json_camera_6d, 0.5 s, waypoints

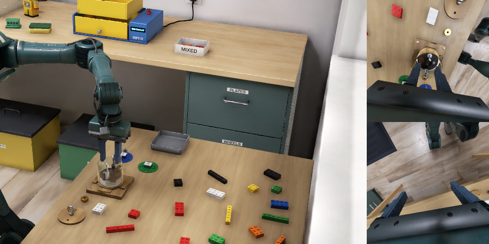R -553 162 1318, -5 89 46, 43 -40 81, 110. L -214 105 1603, -5 88 47, -96 -17 21, 35. Base. Camera 946, 5 -89 -46
{"right": {"position": [-0.553, 0.162, 1.318], "rotation": [-0.903, -0.237, 0.358, 0.427, -0.400, 0.811], "gripper": 0.110}, "left": {"position": [-0.214, 0.105, 1.603], "rotation": [-0.267, 0.442, -0.856, -0.962, -0.167, 0.214], "gripper": 0.035}, "base": [0.000, 0.000, 0.000]}

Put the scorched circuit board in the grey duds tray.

{"right": {"position": [-0.553, 0.162, 1.318], "rotation": [-0.903, -0.237, 0.358, 0.427, -0.400, 0.811], "gripper": 0.110}, "left": {"position": [-0.216, 0.142, 1.623], "rotation": [-0.268, 0.441, -0.857, -0.962, -0.168, 0.214], "gripper": 0.035}, "base": [0.000, 0.000, 0.000]}
